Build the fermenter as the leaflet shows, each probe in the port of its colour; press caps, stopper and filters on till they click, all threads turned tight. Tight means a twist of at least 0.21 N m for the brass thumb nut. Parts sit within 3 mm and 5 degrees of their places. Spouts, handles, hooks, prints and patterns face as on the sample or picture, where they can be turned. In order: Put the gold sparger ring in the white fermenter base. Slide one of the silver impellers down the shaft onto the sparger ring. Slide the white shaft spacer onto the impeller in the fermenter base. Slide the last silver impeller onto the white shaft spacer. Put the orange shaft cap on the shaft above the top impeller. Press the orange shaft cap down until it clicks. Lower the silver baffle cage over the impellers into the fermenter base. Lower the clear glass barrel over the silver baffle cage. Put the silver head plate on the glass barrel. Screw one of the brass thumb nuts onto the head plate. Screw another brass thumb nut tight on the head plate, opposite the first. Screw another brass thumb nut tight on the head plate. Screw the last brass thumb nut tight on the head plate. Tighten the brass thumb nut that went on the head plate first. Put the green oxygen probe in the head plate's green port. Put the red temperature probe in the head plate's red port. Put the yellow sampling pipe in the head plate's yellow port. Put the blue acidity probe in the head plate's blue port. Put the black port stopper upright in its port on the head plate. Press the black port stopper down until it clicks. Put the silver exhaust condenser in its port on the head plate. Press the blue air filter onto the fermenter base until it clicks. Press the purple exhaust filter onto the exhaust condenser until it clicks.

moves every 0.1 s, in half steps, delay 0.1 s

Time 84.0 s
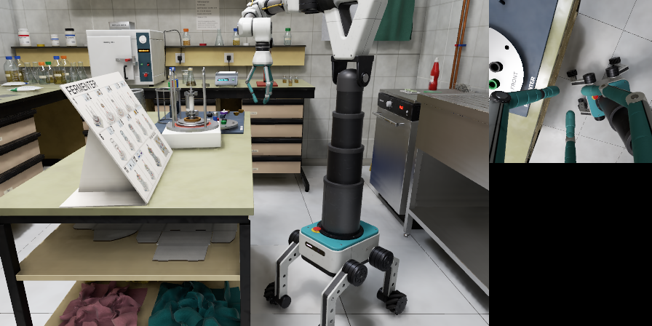C518 R526552642501600500597499477040t500473700i522513700m477513700e529453725

B499544441
B500548434
B501552429
B501556424
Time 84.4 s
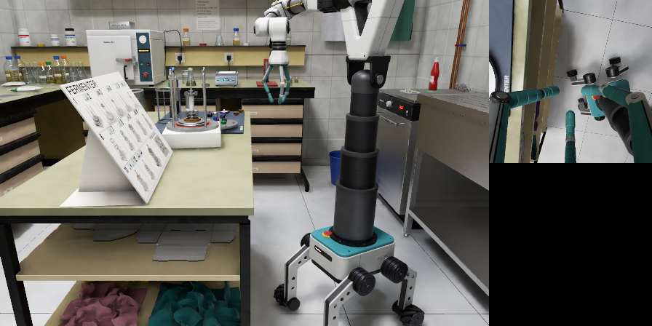C518 R544552640500600500592500461040t500473700i522513700m477513700e560453722

B501559420
B500562417
B501564415
B501565413
